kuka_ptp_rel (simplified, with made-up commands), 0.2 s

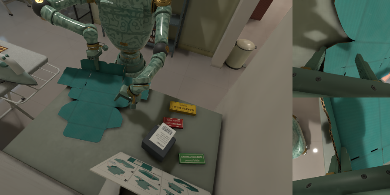R joints 101 32 -105 120 88 -81 24, 462 -72 850, 27 15 -95, 96 4 28, 2. L joints 71 13 -34 45 98 -108 51, 653 146 813, 0 -49 -87, 5 -87 49, 70. Torso joints 250. Base. Camera 1140 346 1532, -61 -8 -79, -22 97 6

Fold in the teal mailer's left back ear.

R: PTP_REL {A1 -1.67, A2 -1.17, A3 0.50, A4 -6.87, A5 7.96, A6 1.66, A7 -8.24}
R: GRIP(0.0)
L: PTP_REL {A1 -0.21, A2 0.15, A3 -0.09, A4 0.87, A5 0.00, A6 -0.10, A7 0.70}
L: GRIP(70.0)
